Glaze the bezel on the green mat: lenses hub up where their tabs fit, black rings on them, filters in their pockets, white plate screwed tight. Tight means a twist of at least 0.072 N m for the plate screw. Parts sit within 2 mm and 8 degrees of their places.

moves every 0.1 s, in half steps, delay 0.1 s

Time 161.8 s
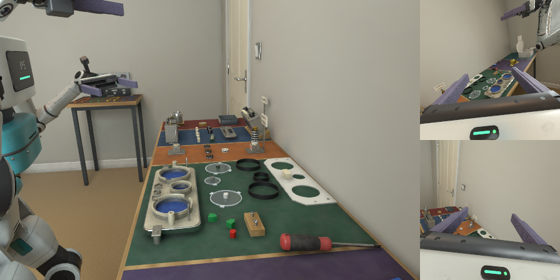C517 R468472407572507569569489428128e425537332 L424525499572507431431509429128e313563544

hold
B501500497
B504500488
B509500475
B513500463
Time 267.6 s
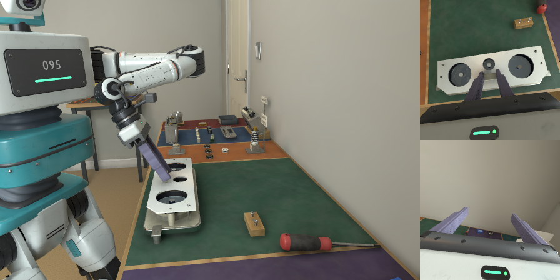C517 R455472332600507506506489401128e374537303 L471579432547588504510499400035e488505485

Le500500500
hold
hold
L500500500500500500500
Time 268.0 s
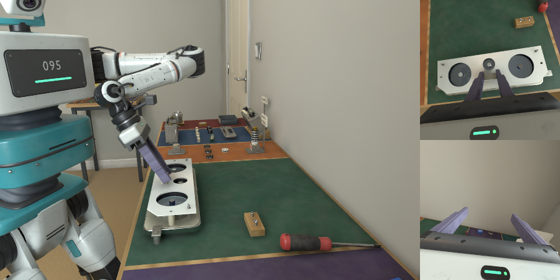C517 R455472332600507506507489401128e374537303 L471580432547588504510500400035e488504485

hold
hold
hold
L500500500500500500510
L500500500500500500507
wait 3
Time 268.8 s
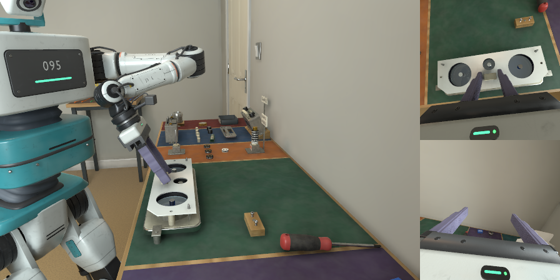C517 R455472332600507506507489401128e374537303 L471580432547588504510500400044e488505484

hold
hold
hold
L500482500
L504466496e500460504
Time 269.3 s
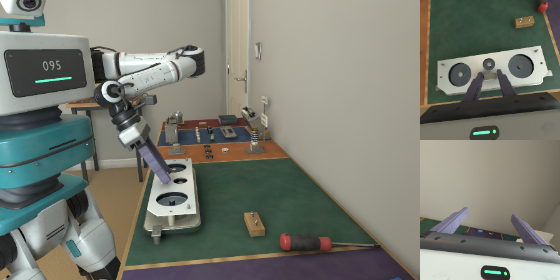C517 R455472332600507506506489401128e374537303 L471579432547588504510500400042e488505484

L520460486498502504500e494442512
L539460471500504508500
L559470457500504512500
L571484446498506518500
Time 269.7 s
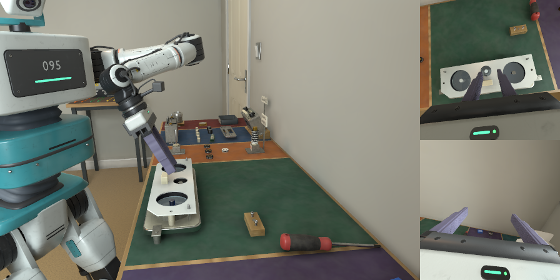C517 R455472332600507506506489401128e374537303 L479570426542590503507500400042e487495488

L575494442498508520500
L577500442498510520500e502518494
L577500440498510520500e504524484
L577500442498510520500e503520470
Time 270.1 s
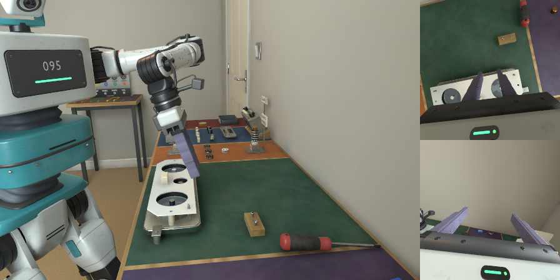C517 R455472332600507506506489401128e374537302 L497569413527596500501500400042e487498487

L575504442498510518500e501516452
L575508442500508518500e497514440
L571518444500508518500
L565528446500508516500
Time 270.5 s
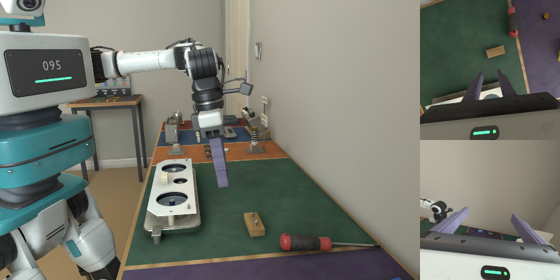C517 R455472332600507506506489401128e374537303 L511570402514599499495500400042e487500479

L555538457500508514500
L545544465500506512500
L537546469500506510500
L527542475
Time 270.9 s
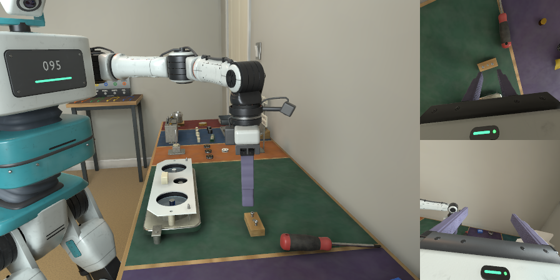C517 R455472332600507506506489401128e374537302 L524580393500600499490499401042e482508456

L518534484500502500500
L510520492
hold
hold
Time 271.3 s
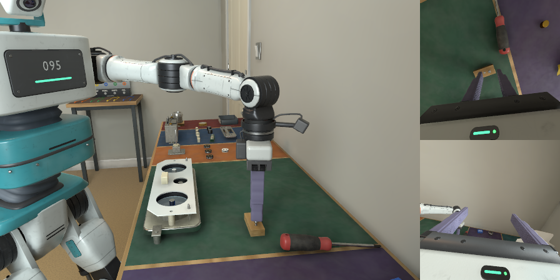C517 R455472332600507506506489401128e374537303 L526584391500600499489499401042e478511449

hold
L500504500500500500478
L500510502
L500514502
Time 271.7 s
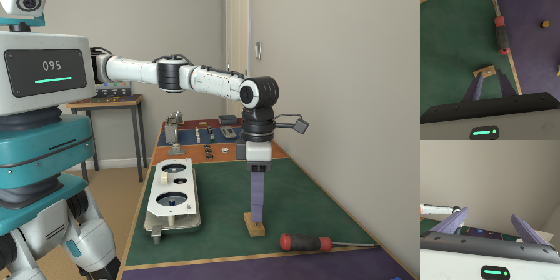C517 R455472332600507506506489401128e374537303 L526585391500600499489499401041e478512449

L502516502502498500500
L500514500
L500512500
L502510502
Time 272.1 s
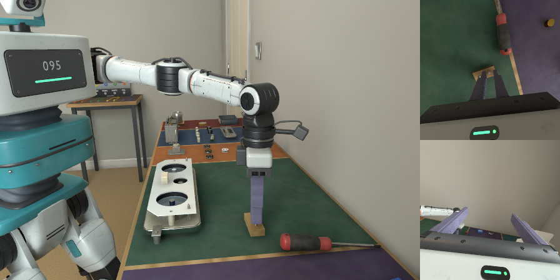C517 R455472332600507506506489401128e374537303 L526588391500600500490500401020e477513448

L500508500
L500506498
L500506500
hold
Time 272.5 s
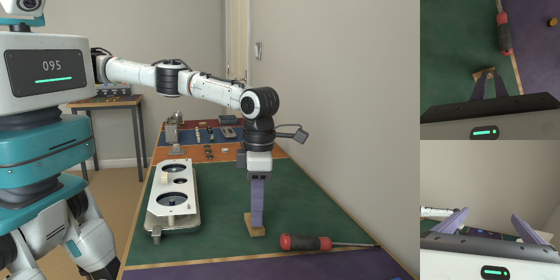C517 R455472332600507506506489401128e374537303 L526590391500600500490500401020e477514447

hold
hold
L500500500500500500480
hold
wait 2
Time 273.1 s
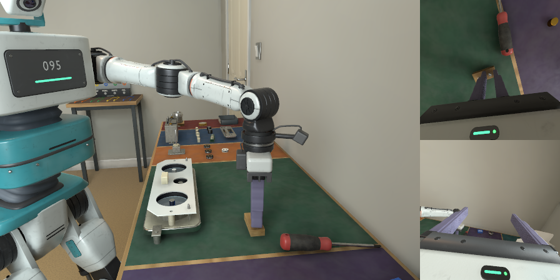C517 R455472332600507506506489401128e374537303 L527590391500600500490500401008e477514447

hold
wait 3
L500492500
L498480500
L496462500
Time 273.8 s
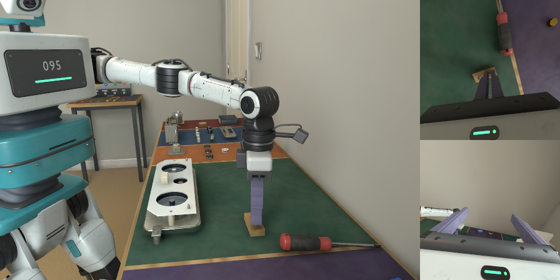C517 R455472332600507506506489401128e374537303 L526588391500600500490500401008e478513448

L492448500
L470440501e521462544
L446440501e529462555
L420458504e523472557
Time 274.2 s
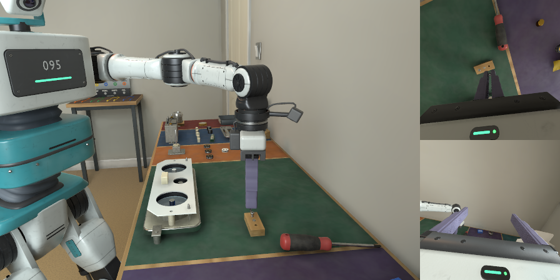C517 R455472332600507506507489401128e374537303 L520576391501600500490500401008e482506457

L400478504e519486552
L390492505e513492544
L388498505e509496528
L388504503e504500520
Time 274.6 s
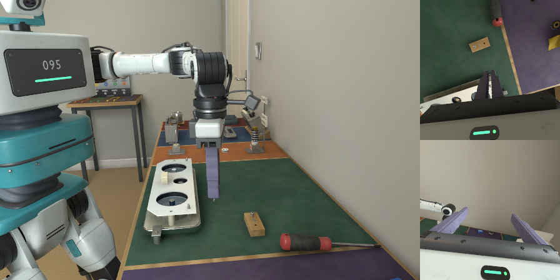C517 R455472332600507506507489401128e374537303 L497573392501600500490500401008e485503467

L394510502e502504510
L420520502e500510502
L448524501e500512500
L474516501e500508500
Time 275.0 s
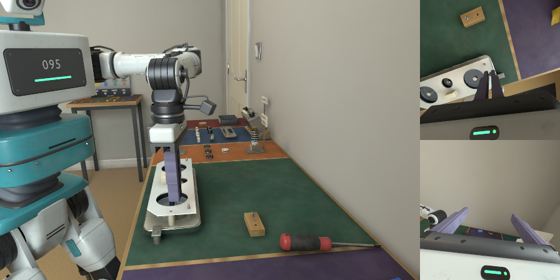C517 R455472332600507506507489401128e374537303 L479576393500600500490500401008e486505468

Le500502500
hold
hold
L500502498
L500506498
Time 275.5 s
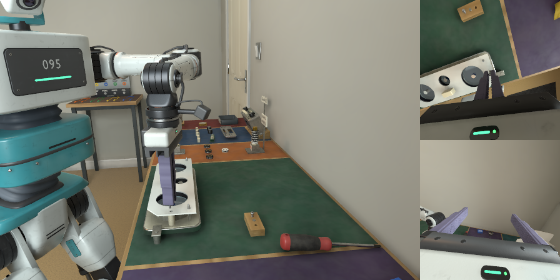C517 R455472332600507506506489401128e374537303 L478577393500600500490500401008e486505467

L502510500
L502510500
L502510500498500500500
L500510500
